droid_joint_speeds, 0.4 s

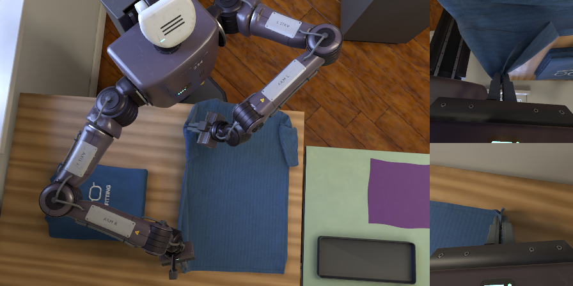R joints 101 73 -107 103 -63 -27 -35, 566 -429 889, 50 -26 -82, -49 -87 -3, 3. L joints 107 22 -101 117 -41 46 55, 234 -89 979, -63 -37 -69, 50 -86 1, 3. Torso joints 650. Base. Camera 439 -178 2074, -10 10 -99, 67 75 1

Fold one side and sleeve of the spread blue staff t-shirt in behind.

[-0.01, -0.43, 0.01, -0.30, -0.35, 0.03, 0.29, 1.00, 0.17, -0.04, -0.19, -0.21, -0.13, 0.30, -0.44, 0.95, 0.000, 0.000, 0.000, 0.000]
